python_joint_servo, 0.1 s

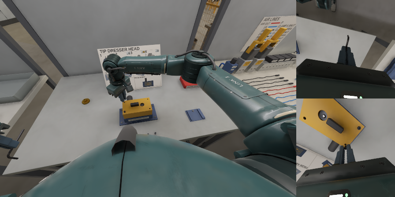R joints 84 2 -93 73 -95 85 -157, 472 61 983, 1 0 -100, -76 65 0, 9. L joints 91 103 -89 129 -89 91 -154, 276 422 1048, 0 0 -100, -1 100 0, 4. Torso joints 476. Base. Head -10 50. Camera 105 -13 1399, 63 -11 -77, -17 -99 0
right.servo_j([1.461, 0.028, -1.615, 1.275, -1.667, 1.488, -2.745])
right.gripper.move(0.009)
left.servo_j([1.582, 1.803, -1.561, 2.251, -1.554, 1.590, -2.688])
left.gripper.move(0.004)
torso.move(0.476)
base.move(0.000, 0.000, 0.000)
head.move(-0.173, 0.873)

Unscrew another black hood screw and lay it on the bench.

right.servo_j([1.474, 0.034, -1.595, 1.289, -1.657, 1.512, -2.372])
right.gripper.move(0.000)
left.gripper.move(0.000)
head.move(-0.175, 0.872)
